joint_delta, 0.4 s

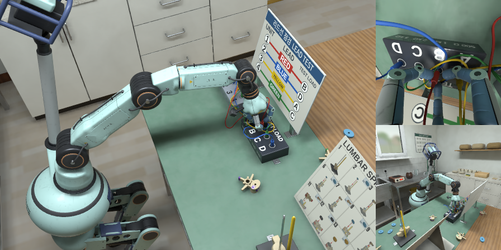R joints 8 37 47 -10 70 -69, 683 -139 67, 19 -22 -96, 45 89 -12, 21, tips 0 -19 133, 15 9 133, -17 9 133. Torso joints 51. Base. Camera 178 -1123 1322, 15 65 -74, 94 -32 -10

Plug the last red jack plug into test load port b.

R513539416537570472501t500501500i500500500m499500501 B500500500
